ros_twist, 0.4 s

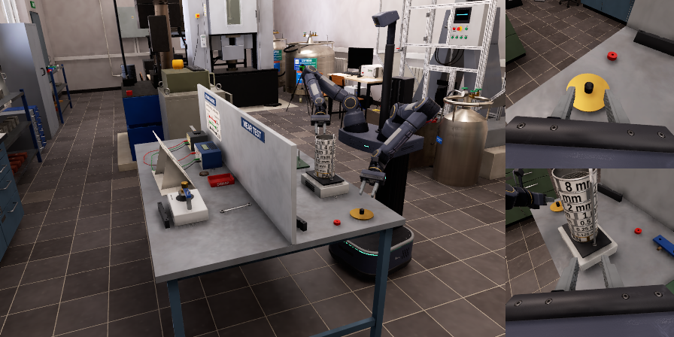R 448 -52 250, 53 63 -57, 77 -64 0, 35. L 595 452 90, 76 36 -54, 43 -90 0, 45. Base. Camera 1857 1542 848, -47 -80 -36, -85 52 -4

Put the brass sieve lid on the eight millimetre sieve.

right_twist: {linear: {x: 0.000, y: 0.000, z: 0.000}, angular: {x: 0.00, y: 0.00, z: 0.00}}
right_gripper: {position: 0.035}
left_twist: {linear: {x: 0.063, y: 0.031, z: -0.033}, angular: {x: 0.00, y: 0.00, z: 0.00}}
left_gripper: {position: 0.045}
cmd_vel: {linear: {x: 0.000, y: 0.000}, angular: {z: 0.000}}
